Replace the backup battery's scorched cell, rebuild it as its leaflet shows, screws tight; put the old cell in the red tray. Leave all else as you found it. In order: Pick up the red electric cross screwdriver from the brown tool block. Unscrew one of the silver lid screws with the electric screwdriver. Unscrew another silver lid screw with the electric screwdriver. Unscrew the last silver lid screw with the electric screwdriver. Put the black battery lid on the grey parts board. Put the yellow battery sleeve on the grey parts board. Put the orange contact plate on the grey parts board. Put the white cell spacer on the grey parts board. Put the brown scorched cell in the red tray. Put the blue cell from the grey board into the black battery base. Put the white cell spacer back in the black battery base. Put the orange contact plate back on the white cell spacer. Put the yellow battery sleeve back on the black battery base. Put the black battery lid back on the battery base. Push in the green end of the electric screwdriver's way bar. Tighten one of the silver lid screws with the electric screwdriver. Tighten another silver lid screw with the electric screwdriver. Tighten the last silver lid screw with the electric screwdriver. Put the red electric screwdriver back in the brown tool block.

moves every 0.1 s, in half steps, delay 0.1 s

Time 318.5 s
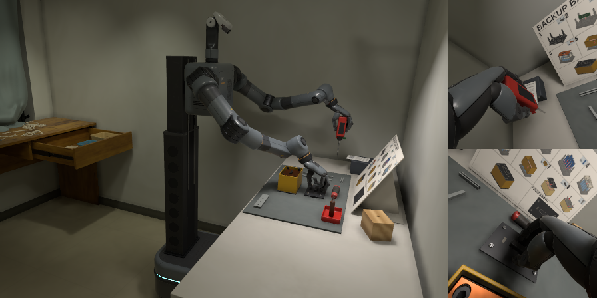C516 R608642603500600500592500461030t517523624i526570625m506570625r487540566e509570569 L657590684502600500402502517036t513479623i526428625m506425625r486433621e563568743

Rt500504500i499494500m500495500
Rt500504500i499494500m500495500
Rt500504500i499493500m500495500
Rt500504500i499493499m500495500
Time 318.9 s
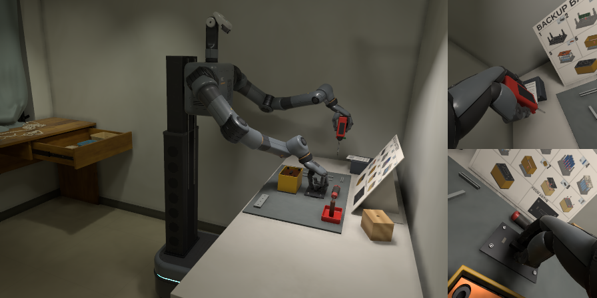C516 R608642603500600500592500460018t517529624i525563625m506563625r487540566e509570569 L657590684502600500402502517036t513479623i526428625m506425625r486433621e563568743

Rt500504500i499492499m500495500
Rt500504500i500497499m500494500
Rt500504499i500496499m500498499
Rt501515495i499491497m500494496r500500498
Rt503525490i499486495m500489494r500500497
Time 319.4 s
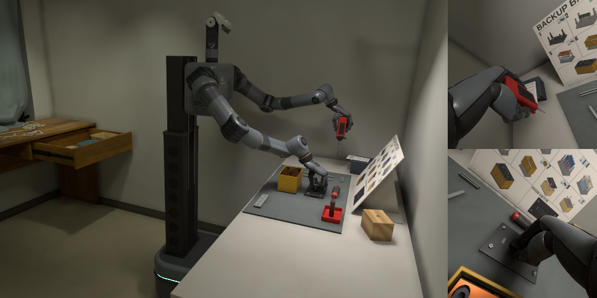C516 R608642603500600500592500460011t517532624i525559625m506559625r487540566e509570569 L657590684502600500402502517036t513479623i526428625m506425625r486433621e563568743

Rt503527489i499484494m500487494
Rt503527489i499483494m500487494r500500497
Rm500487494r500500497
hold
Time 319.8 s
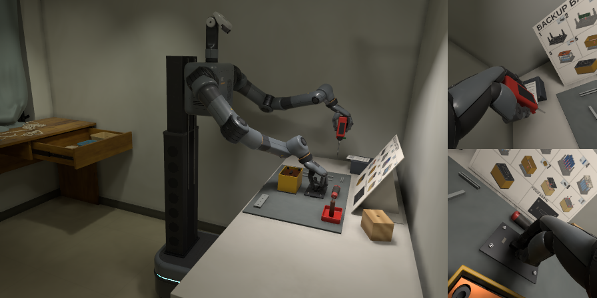C516 R608642603500600500592500460008t517534623i524558625m506558624r487540563e509570569 L657590684502600500402502517036t513479623i526428625m506425625r486433621e563568743

Rr500500497
R497496501
R498482499
R498466499i499484493r500501498
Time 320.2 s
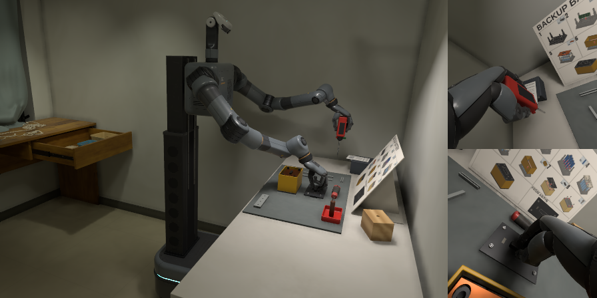C516 R608642603500600500592500460008t517533623i524558625m506558624r487540560e509570569 L657590684502600500402502517036t513479623i526428625m506425625r486433621e563568743

R500456500e503480486
R500452500e504476484
R500450500t504527489r500501499
R500452500
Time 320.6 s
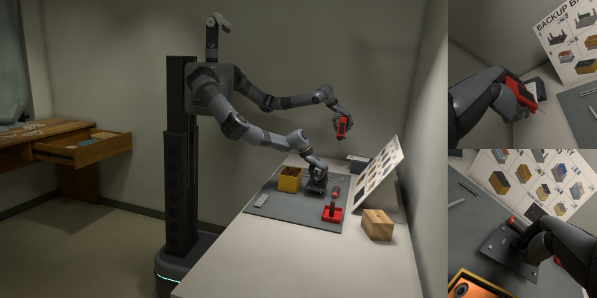C516 R608634603500600500592500460008t516533623i524558625m506558624r487541558e509566566 L657590684502600500402502517036t513479623i526428625m506425625r486433621e563568743

R500452500
R500452500
R500452500
R498462499
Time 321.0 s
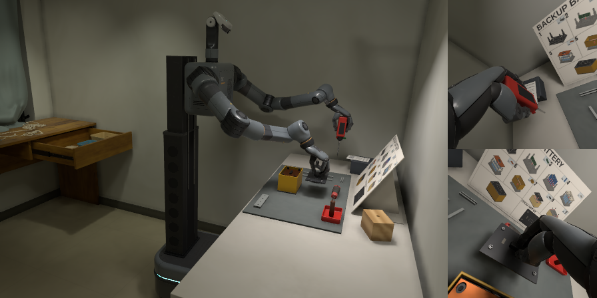C516 R608624603500600500592500460008t516533623i524558625m506558624r487542557e509563563 L657590684502600500402502517036t513479623i526428625m506425625r486433621e563568743

R498482499
hold
R500498500
hold
